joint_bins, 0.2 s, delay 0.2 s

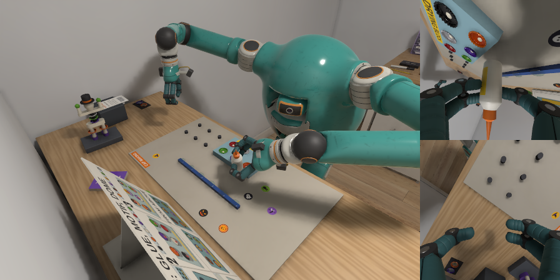R joints 99 96 -53 118 108 -99 10, 425 -321 119, -1 0 -100, 78 63 -1, 48, tips 0 -33 129, 12 32 130, -12 32 130. L joints 101 83 -76 120 -58 28 81, 489 63 86, 18 -81 -55, 82 44 -37, 25, tips 0 23 129, 12 -20 131, -12 -18 131. Torso joints 382. Base. Camera 880 442 557, -51 -63 -59, -75 66 -5

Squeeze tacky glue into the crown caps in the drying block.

128 128 128 128 128 128 128 97 128 128 128 128 128 128 128 128 128 125 131 128 132 121 126 117 21 128 128 128 128 128 128 128 128 128 128 128 128 128
